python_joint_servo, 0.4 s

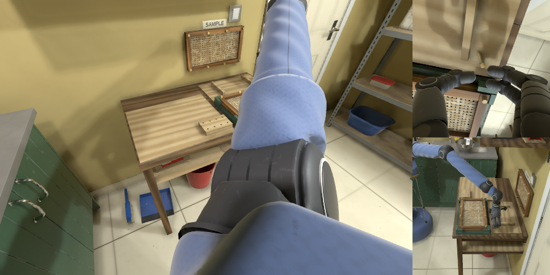R joints -33 110 -58 39 6 67 -136, 277 -1264 57, 1 0 -100, -47 -89 0, 21, tips 0 -22 159, 15 21 160, -15 21 160. Torso joints 560. Base. Head -63 42. Camera 90 -86 582, 34 -66 -67, -89 -45 0
arm.servo_j([-0.572, 1.928, -1.004, 0.688, 0.102, 1.169, -2.375])
arm.gripper.move(0.021)
arm.move_thumb(0.000, -0.022, 0.159)
arm.move_index(0.015, 0.021, 0.160)
arm.move_middle(-0.015, 0.021, 0.160)
torso.move(0.560)
base.move(0.000, 0.000, 0.000)
head.move(-1.098, 0.729)

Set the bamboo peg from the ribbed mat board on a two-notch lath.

arm.servo_j([-0.579, 1.925, -0.998, 0.688, 0.103, 1.167, -2.373])
arm.gripper.move(0.020)
arm.move_thumb(0.000, -0.023, 0.158)
arm.move_middle(-0.015, 0.020, 0.161)
